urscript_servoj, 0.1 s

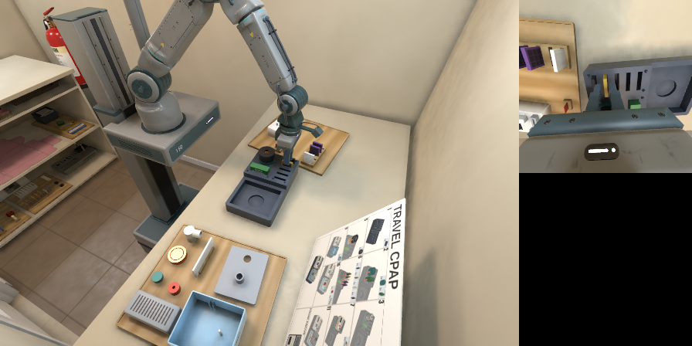R joints -18 39 -15 108 17 35 -9, 546 51 91, 0 0 -100, 2 -100 0, 15. Torso joints 536. Base. Camera 749 -572 679, -32 63 -71, 90 43 -2
servoj([-0.3065, 0.6755, -0.2621, 1.8912, 0.2886, 0.6153, -0.1545])
rq_move(220)
set_torso([0.536])
set_base([0.000, 0.000, 0.0000])

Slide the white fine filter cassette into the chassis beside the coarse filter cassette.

servoj([-0.3547, 0.6579, -0.2973, 1.8522, 0.2924, 0.6785, -0.1129])
set_base([0.000, 0.000, 0.0001])
